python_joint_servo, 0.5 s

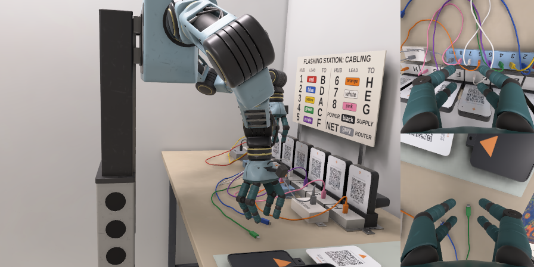R joints 14 76 -69 131 32 -71 -130, 249 -306 70, 5 -17 -98, -96 -29 0, 39, tips 19 -27 131, 19 28 131, -19 27 131, -19 -28 131. L joints 45 33 -60 100 61 -88 -35, 449 85 176, -1 -20 -98, -1 98 -20, 39, tips 18 28 131, 19 -28 131, -19 -28 131, -19 27 131. Torso joints 841. Base. Camera -68 -1040 407, 20 96 -18, 98 -20 3
right.servo_j([0.253, 1.326, -1.201, 2.278, 0.566, -1.241, -2.274])
right.gripper.move(0.039)
right.move_thumb(0.019, -0.027, 0.131)
right.move_index(0.019, 0.028, 0.131)
right.move_middle(-0.019, 0.027, 0.131)
right.move_ring(-0.019, -0.028, 0.131)
left.servo_j([0.792, 0.575, -1.040, 1.748, 1.072, -1.541, -0.604])
left.gripper.move(0.039)
left.move_thumb(0.018, 0.028, 0.131)
left.move_index(0.019, -0.028, 0.131)
left.move_middle(-0.019, -0.028, 0.131)
left.move_ring(-0.019, 0.027, 0.131)
torso.move(0.841)
base.move(0.000, 0.000, 0.000)

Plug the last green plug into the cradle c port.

right.servo_j([0.247, 1.305, -1.208, 2.260, 0.550, -1.243, -2.269])
right.move_ring(-0.019, -0.027, 0.131)
left.servo_j([0.420, 0.945, -0.807, 2.152, 1.354, -1.152, -0.706])
left.move_thumb(0.018, 0.027, 0.131)
left.move_index(0.019, -0.027, 0.131)
